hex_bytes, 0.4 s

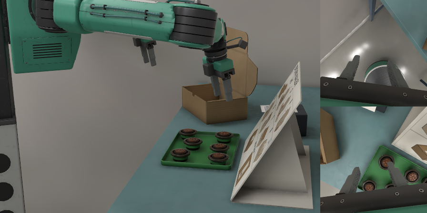R 189 449 1619, 18 98 9, 42 1 -91, 60. L -51 446 2135, 18 98 8, 42 0 -91, 60. Base. Camera 1475, -1 29 96, 100 2 0

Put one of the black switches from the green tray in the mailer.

81D81281E80080080074781F81281580080080073566D725897
